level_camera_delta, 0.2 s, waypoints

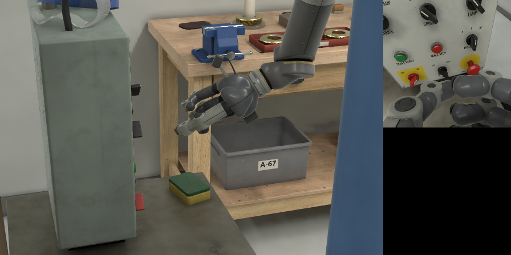R -13 584 1284, -85 51 -12, -4 16 99, 0, tips 0 0 176, 30 14 133, 0 15 132, -30 14 133. Camera 782, 0 41 91, 100 0 0

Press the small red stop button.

done
